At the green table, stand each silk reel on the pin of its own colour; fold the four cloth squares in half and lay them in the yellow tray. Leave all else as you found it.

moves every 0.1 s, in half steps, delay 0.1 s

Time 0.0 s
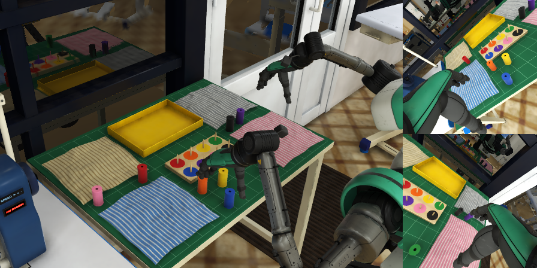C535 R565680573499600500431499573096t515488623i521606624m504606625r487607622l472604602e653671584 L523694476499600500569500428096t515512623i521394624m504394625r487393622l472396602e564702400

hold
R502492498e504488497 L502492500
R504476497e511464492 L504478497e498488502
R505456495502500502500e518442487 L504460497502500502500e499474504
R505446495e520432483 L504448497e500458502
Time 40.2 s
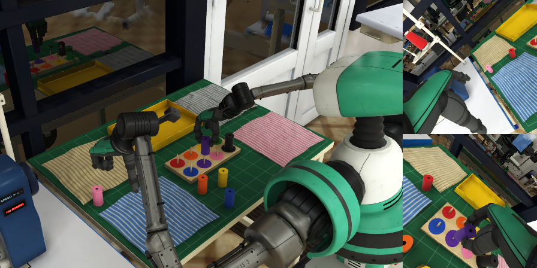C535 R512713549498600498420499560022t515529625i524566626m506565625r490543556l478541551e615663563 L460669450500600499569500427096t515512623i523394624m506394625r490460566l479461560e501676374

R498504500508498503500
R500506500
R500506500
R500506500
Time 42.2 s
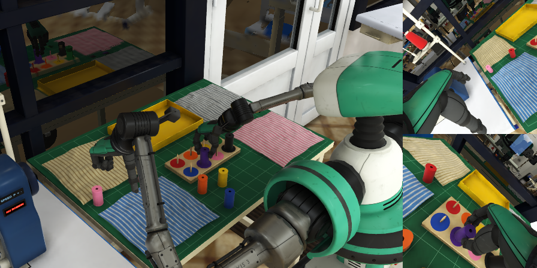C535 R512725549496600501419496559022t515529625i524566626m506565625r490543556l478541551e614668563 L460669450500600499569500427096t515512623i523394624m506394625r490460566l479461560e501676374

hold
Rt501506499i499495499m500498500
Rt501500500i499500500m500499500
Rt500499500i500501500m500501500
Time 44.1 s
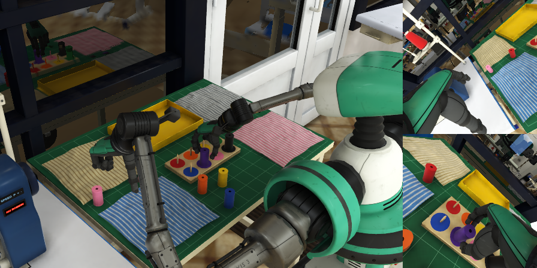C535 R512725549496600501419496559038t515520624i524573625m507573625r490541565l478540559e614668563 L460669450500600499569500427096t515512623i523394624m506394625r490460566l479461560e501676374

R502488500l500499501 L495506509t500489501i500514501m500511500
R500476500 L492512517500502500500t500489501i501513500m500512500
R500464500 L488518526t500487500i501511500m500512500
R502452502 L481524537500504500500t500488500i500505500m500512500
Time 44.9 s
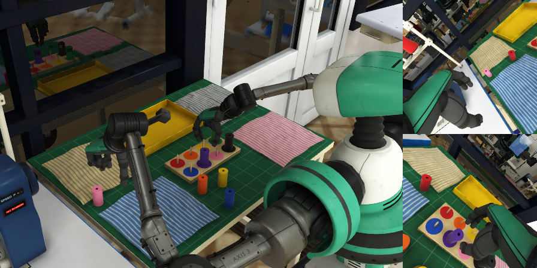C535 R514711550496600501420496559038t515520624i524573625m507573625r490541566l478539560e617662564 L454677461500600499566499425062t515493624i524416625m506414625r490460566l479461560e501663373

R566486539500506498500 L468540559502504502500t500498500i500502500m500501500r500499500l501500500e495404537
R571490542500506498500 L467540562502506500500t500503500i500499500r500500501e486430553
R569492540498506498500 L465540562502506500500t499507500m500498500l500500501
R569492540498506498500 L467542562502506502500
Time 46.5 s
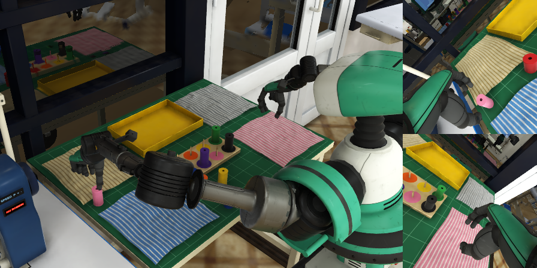C535 R567703582500600500430500572038t515520624i524573625m507573625r490541566l478539560e670661560 L432716502500600500556500417057t515489624i524417625m506417625r490460566l478461560e489641414

R507498503 L500506500
hold
hold
hold
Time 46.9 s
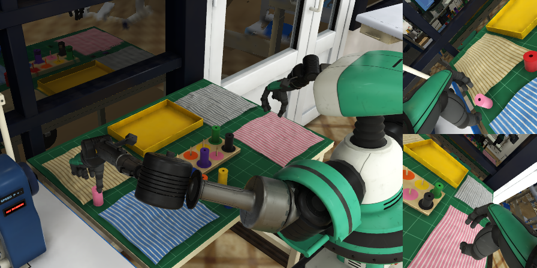C535 R569703583500600500431500572038t515520624i524573625m507573625r490541566l478539560e672661560 L432718502500600500556500417057t515489624i524417625m506417625r490460566l478461560e489642415

L500504500
L500512500
L502520502
L502526502
L502532502500502500500
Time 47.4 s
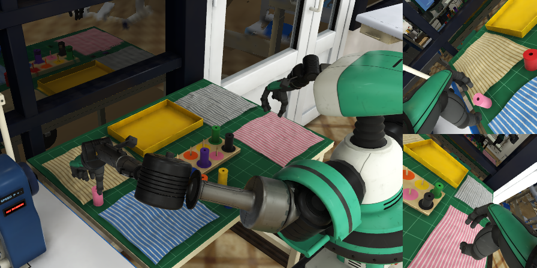C535 R569703583500600500431500572038t515520624i524573625m507573625r490541566l478539560e671661560 L432721502500600500556500417057t515489624i524417625m506417625r490460566l478461560e488643415

L503530504
L502522502
L502516502
hold
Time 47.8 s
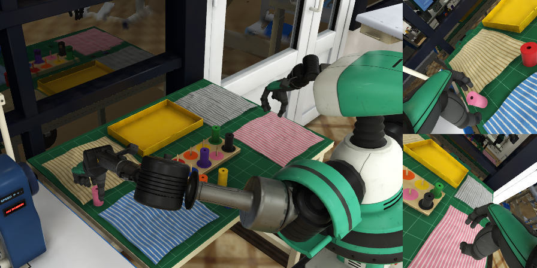C535 R569703583500600500431500572038t515520624i524573625m507573625r490541566l478539560e671661560 L432727503500600500555500417057t515489624i524417625m506417625r490460566l478461560e488646417

hold
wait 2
Lt500496500i500503500m500502500
Lt500494500i500505500m500505500
Lt500494500i500505500
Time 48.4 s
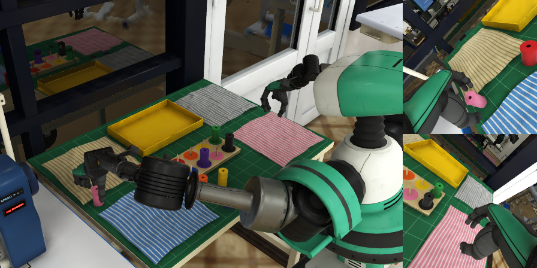C535 R569703583500600500431500572038t515520624i524573625m507573625r490541566l478539560e671661560 L432728503500600500555500417051t515486624i524420625m506419625r490460566l478461560e487646417

Lt500496500i500505500m500505500
Lt500496500i500505500m500504500
Li500505500m500504500
Lt500497500i500505500m500504500
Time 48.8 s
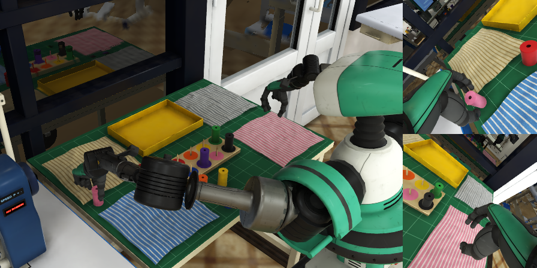C535 R569703583500600500431500572038t515520624i524573625m507573625r490541566l478539560e671661560 L432728503500600500555500417041t515481624i524426625m506424625r490460566l478461560e487646417

Lt500497500i500505500m500504500
Lt500496500i500505500m500504500
Lt500496500i500505500m500504500
Lt500496500i500505500m500504500
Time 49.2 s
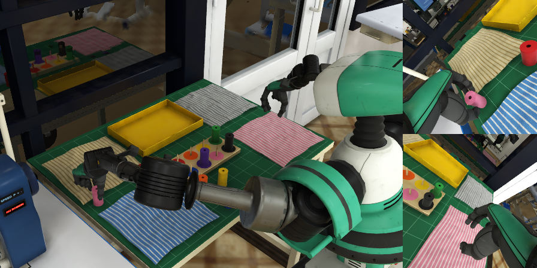C535 R569703583500600500431500572038t515520624i524573625m507573625r490541566l478539560e671661560 L432728503500600500555500417030t515477624i524433625m506430625r490460566l478461560e487646417

Lt500496500i500505500m500504500
Lt500496500i500505500m500504500
Lt500501500i500500499m500504500
Li500500499m500504500
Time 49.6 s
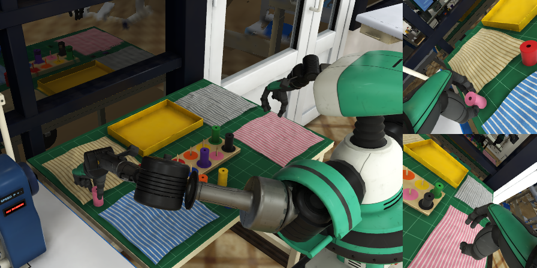C535 R569703583500600500431500572038t515520624i524573625m507573625r490541566l478539560e671661560 L432728503500600500555500417024t515475625i524436626m506435625r490460566l478461560e487646417

Lm500504500
Li500499500m500504500
Lm500505500
Lt500495499i499500500m500500499
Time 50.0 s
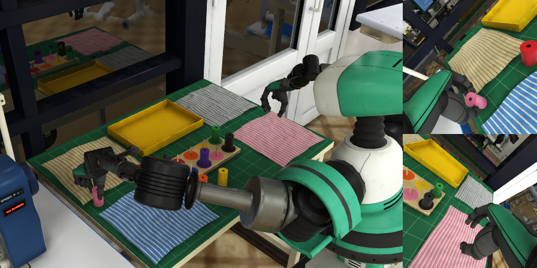C535 R569703583500600500431500572038t515520624i524573625m507573625r490541566l478539560e671661560 L432728503500600500555500417025t515477624i524435625m506439626r490460566l478461560e487646417

Lt500491499i499502500m500501499r500500497l501500498
Lt500493499m500500499
Li500502500m500503499r500500497l501500497
Lt500495499i500503499m500505498r500500497
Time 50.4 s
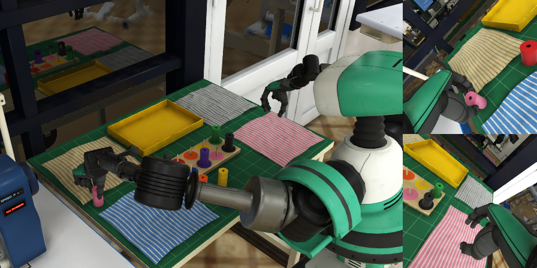C535 R569703583500600500431500572038t515520624i524573625m507573625r490541566l478539560e671661560 L432728503500600500555500417022t515474624i523435625m506437625r490460564l479461558e487646417

Lt500494499i500504499r500500497l500500498
Lr500500497l500500498
Lt500493498r500500497l500500498
L500492500l500499498
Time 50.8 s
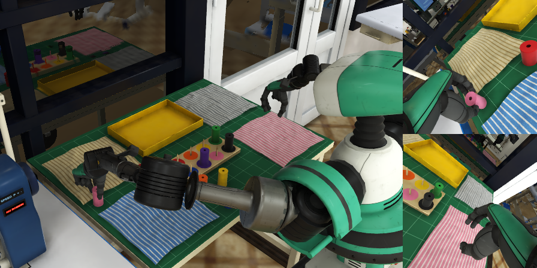C535 R569703583500600500431500572038t515520624i524573625m507573625r490541566l478539560e671661560 L432728503500600500555500417022t515474624i524436625m506438625r490460560l479461555e487646417

L500482500
L500466500t500493499r500499498l500499498
L502454500
L512444498500502500500
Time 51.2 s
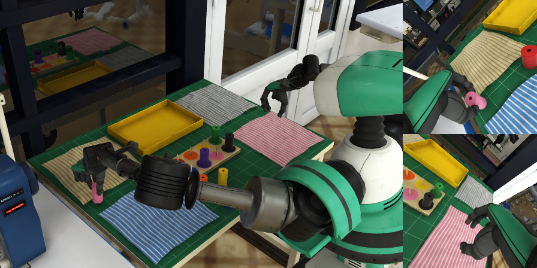C535 R569703583500600500431500572038t515520624i524573625m507573625r490541566l478539560e671661560 L432723503500600500555500417022t515474624i524436625m506438625r490460558l478459553e488645417

L524440496r499499499l500499499
L546448493500504500500
L563458491500506500500
L575464489500506500500t500492498r500498499e519464463
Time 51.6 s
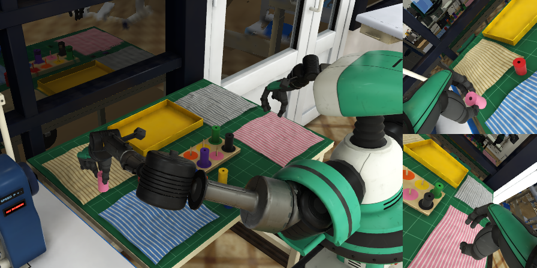C535 R569703583500600500431500572038t515520624i524573625m507573625r490541566l478539560e671661560 L441711501499600500553500415022t515474624i524436625m506438625r490459557l478458552e491637409

L577466491500506498500t500491498i499504499m500505498e521466465
L579468490500508498500t501490498
L579470490500508498500t501490498i499505499
L579468488500506498500
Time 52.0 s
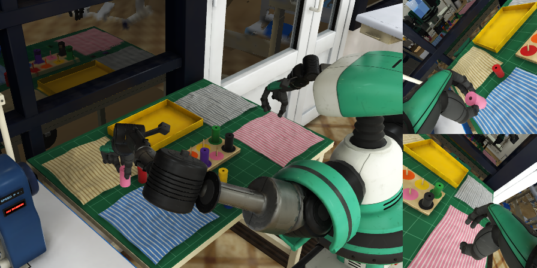C535 R569703583500600500431500572038t515520624i524573625m507573625r490541566l478539560e671662560 L456705499499600500549501413021t515474624i523436625m506438625r490457556l478458551e494632403

L579468488500506500500m500506498
L579466488500508500500
L577466489498508498500
L575468491498506498500
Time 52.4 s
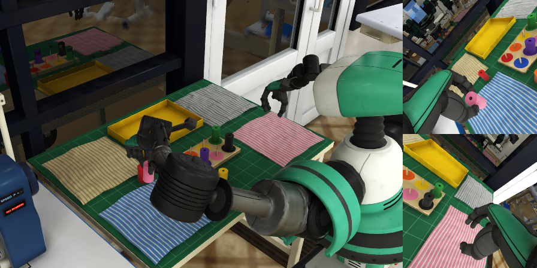C535 R569703582500600500431500572038t515520624i524573625m507573625r490541566l478539560e671661560 L473698497499600501545501411021t516474624i523436625m506439625r490457556l478458551e499628395

L572472491500506498500
L561476491500506498500
L547480491
L534486495500504500500
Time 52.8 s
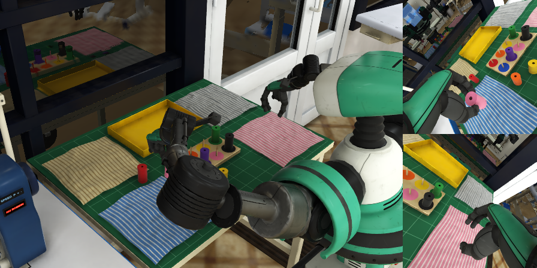C535 R569703583500600500431500572038t515520624i524573625m507573625r490541566l478539560e671662560 L487693495500600500542500409021t516474624i523436625m507439625r490457556l478458551e502626390

L522490497t500493499i500503499m500503499
L510494499
Lt500493498
hold
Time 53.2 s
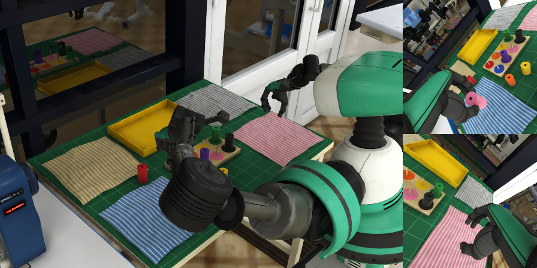C535 R569703583500600500431500572038t515520624i524573625m507573625r490541566l478539560e671662560 L491691494500600500540500408022t515474625i524436625m507438625r490457556l478458551e503626388

hold
hold
L499498494
L494496487
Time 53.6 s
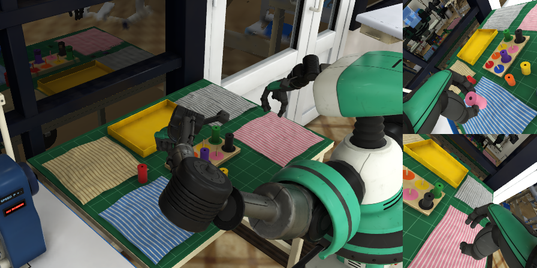C535 R569703583500600500431500572038t515520624i524573625m507573625r490541566l478539560e671662560 L491691494500600500540500408022t515474624i524436625m507438625r490457556l478458551e503626388

L491496479e494532475
L488496473e489552467
L487496468498500502500e488566461
L486496462e490578461
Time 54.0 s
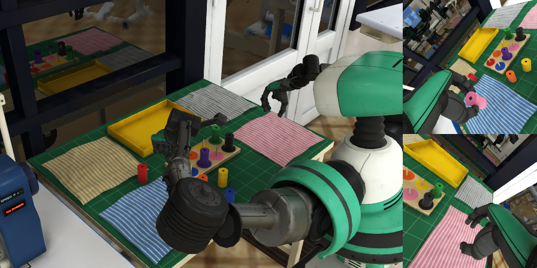C535 R569703582500600500431500572038t515520624i524573625m507573625r490541566l478539560e671661560 L488690488499600500540500408022t515474624i524436625m507438625r490457556l478458551e502636381

L486498460e494588458
L488502459500500502500t500491498m499505498e497598466
L490506461t500490498i499504499
L493508465t500489498
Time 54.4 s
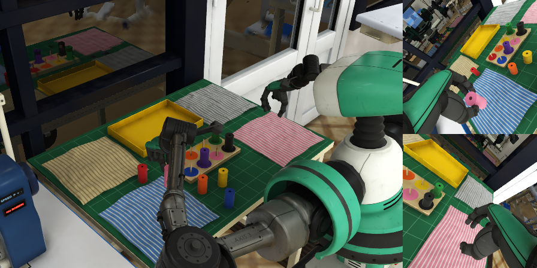C535 R569703582500600500431500572038t515520624i524573625m507573625r490541566l478539560e671661560 L486690480498600500540501409021t515474624i524436625m506439625r490457556l478458551e501652374

L495508468498500498500i499506499m500506498
L498508472
L501508478500500498500e509574505
L504508483e509564507
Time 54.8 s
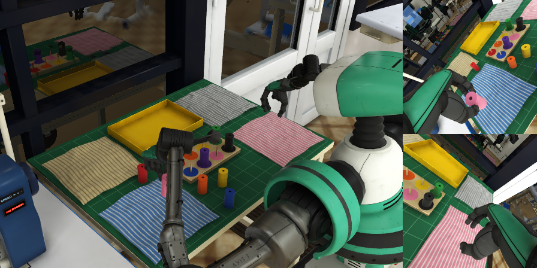C535 R569703583500600500431500572038t515520624i524573625m507573625r490541566l478539560e671662560 L485692474499600500541500409021t515474624i523436625m506439625r490457556l478458551e502673373

L502506490t501490498i500504498m500505498l500500499e507542505
L501504494t500492498m500504498e503522506
Li500503499
Ll501500500
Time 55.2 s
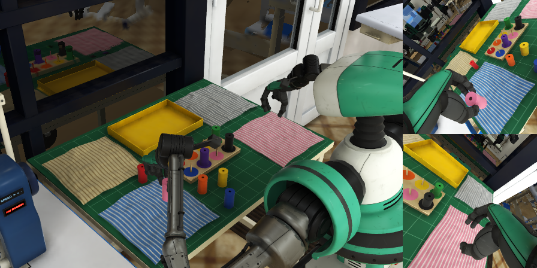C535 R569703582500600500431500572038t515520624i524573625m507573625r490541566l478539560e671661560 L485693472500600500541500409021t515474624i524436625m506439625r490457556l478458551e503683374

Lt501492498
hold
hold
Le501514504
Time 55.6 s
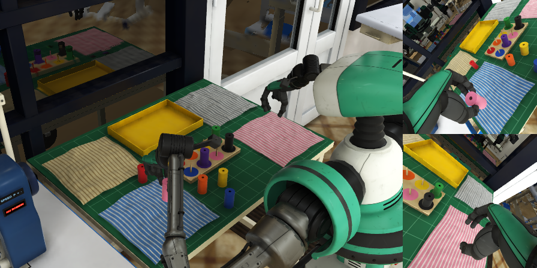C535 R569703582500600500431500572038t515520624i524573625m507573625r490541566l478539560e671661560 L485693472500600500541500409021t516474624i524436625m506439625r490457556l478458551e503683374

Le500526514
Le499532518
L503500504500502500500
L506502511e493498509
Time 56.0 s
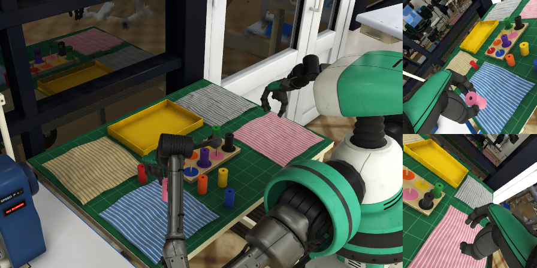C535 R569703582500600500431500572038t515520624i524573625m507573625r490541566l478539560e671661560 L485693472500600500540500409021t516474624i524436625m506439625r490457556l478458551e503688377

L512500525500504500500e485478508
Re500492500 L518502538500506500500
L521504547500506500500e474450516
L522506553500506498500t500490498i499505498m500505498e471478539
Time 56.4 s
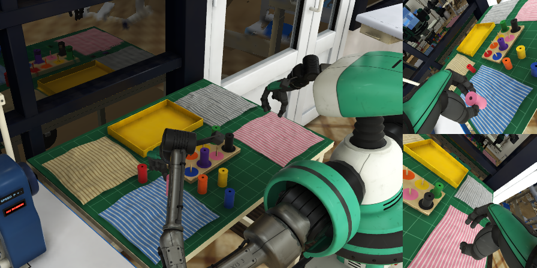C535 R569703583500600500431500572038t515520624i524573625m507573625r490541566l478539560e671661560 L488694478500600500537500407021t516474624i524436625m506439625r490457556l478458551e500683379

L523508561502508498500t500489498i499506498m500506498
L529510571502510500500t500491498i499504499m500505498
L531508576502510500500t501492499m500504499
L534508578500510500500
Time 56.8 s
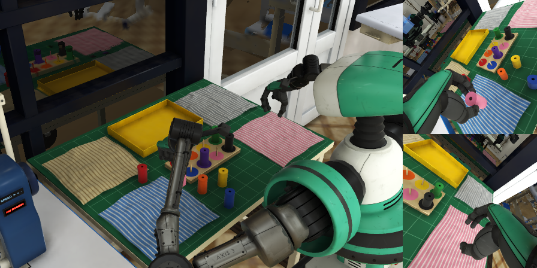C535 R569703582500600500431500572038t515520624i524573625m507573625r490541566l478539560e672660560 L493696492501600500532499405021t515474624i524436625m507439625r490457556l478458551e494686391

L536508578500510500500t501491498
L533508576502510500500
L531508576502510500500t500490498m499505498
L531510576502510500500t500489498i499505499
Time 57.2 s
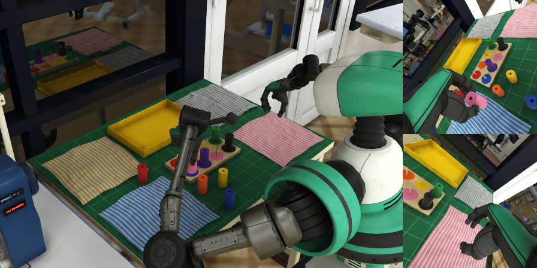C535 R569703583500600500431500572038t515520624i524573625m507573625r490541566l478539560e671660560 L500698509501600500525499403021t516474624i524436625m507439626r490457556l478458551e492693412

L533510576502510500500t500489497i499506498m499506497
L533510576502510500500
L531508576502510500500
L531508574500510500500i499505499m500505498
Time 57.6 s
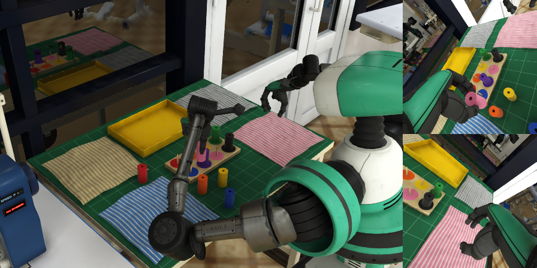C535 R569703583500600500431500572038t515520624i524573625m507573625r490541566l478539560e671660560 L507701525502600499517499402021t515474624i524437625m506439625r490457556l478458551e493695429

L531510574500510500500
L533510576502510500500
L533510576502510500500
L531510576502510500500
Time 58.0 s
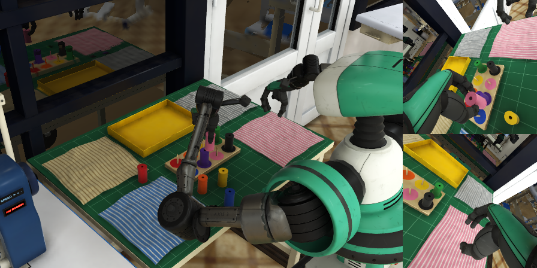C535 R569703583500600500431500572038t515520624i524573625m507573625r490541566l478539560e671660560 L514703542502600499510499400021t515474624i523436625m506439625r490457556l478458551e498694444

L529510575502510500500
L528514567502508500500
L522522553502506500500
L513530530502504500500
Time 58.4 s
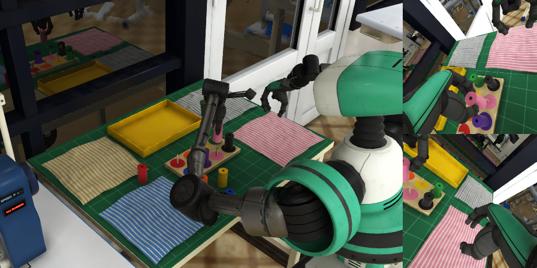C535 R569703583500600500431500572038t515520624i524573625m507573625r490541566l478539560e671660560 L520706557502600499503499400021t515474624i523436625m506439625r490457556l478458551e504692457

L504534512
L500530502t500492499i500504499m500504499
L500520500502500500500m500503499
hold
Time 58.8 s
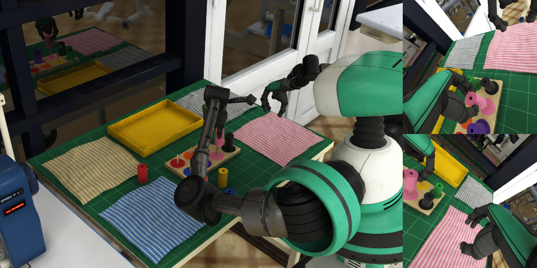C535 R569703582500600500431500572038t515520624i524573625m507573625r490541566l478539560e672660560 L521713560502600499501499400021t515474625i524436625m506439625r490457556l478458551e506694459

L500502498t500492498
hold
hold
L496500501498498500500
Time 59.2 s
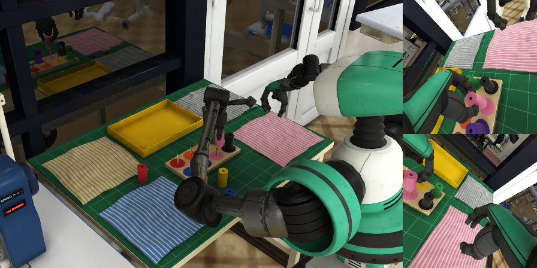C535 R569703583500600500431500572038t515520624i524573625m507573625r490541566l478539560e672660560 L521714560502600500501500400021t515474624i524436625m506439625r490457556l478458551e506695458

L490502501
hold
L498502500
L500506500
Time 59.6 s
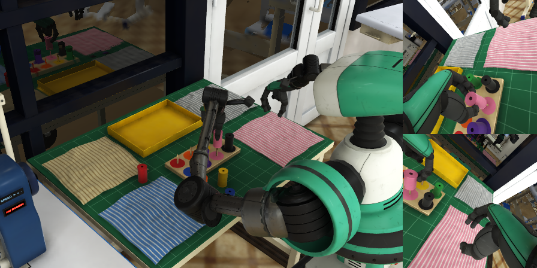C535 R569703583500600500431500572038t515520624i524573625m507573625r490541566l478539560e672660560 L519714560502600499502499400021t515474624i524436625m506439625r490457556l478458551e506694459

L500508500
L500510500
L500512500
L500514500
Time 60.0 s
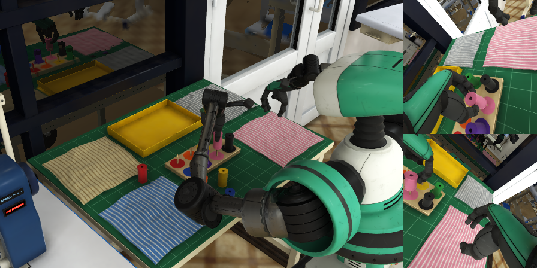C535 R569703583500600500431500572038t515520624i524573625m507573625r490541566l478539560e672660560 L519716560502600499502499400021t515474624i524436625m506439625r490457556l478458551e507696458

L502516498
L502518498
L500518500
L500518500
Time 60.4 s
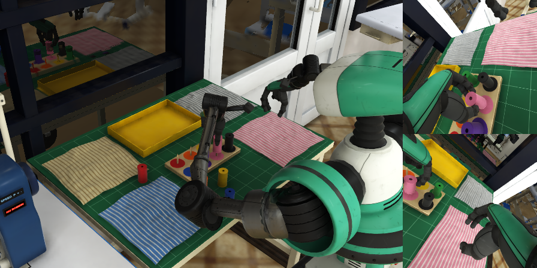C535 R569703583500600500431500572038t515520624i524573625m507573625r490541566l478539560e672660560 L520720560502600499502499400021t515474624i524436625m506439625r490457556l478458551e507697458

L500518500
L500516500
L500514500
L500510500
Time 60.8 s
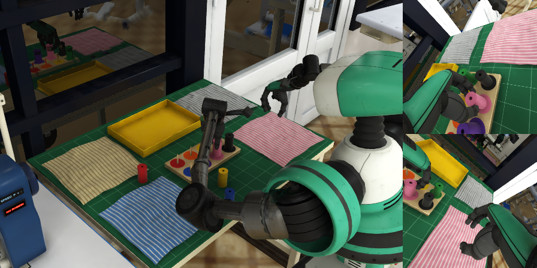C535 R569703583500600500431500572038t515520624i524573625m507573625r490541566l478539560e672660560 L520724560502600499502499400021t515474624i524436625m506439625r490457556l478458551e508698457

L500506500
hold
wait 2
Lt500496499i499502499m500502499
Lt499500500i500501500m500501500
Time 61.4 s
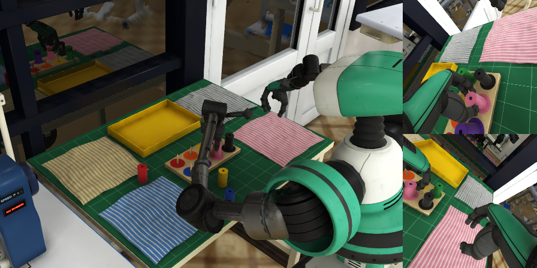C535 R569703583500600500431500572038t515520624i524573625m507573625r490541566l478539560e672660560 L519725560502600499502499400021t515474624i524436625m506439625r490457556l478458551e508699457

Lt500501500i500499500m500499500
Lt500501500i500498500m500498500
Lt500502500i500497500m500497500
Lt500503500i500497500m500497500
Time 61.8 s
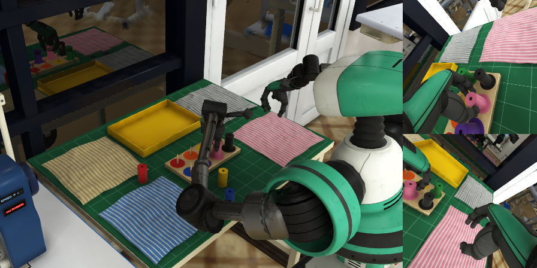C535 R569703583500600500431500572038t515520624i524573625m507573625r490541566l478539560e672660560 L520725560502600499502499400024t515476625i524435625m506438626r490457556l478458551e508699457

Lt500507500i500492500m500489500r500502503l500501503
Lt500504500r500503504
Lr500502507l501502506
Lt500499500l500501504
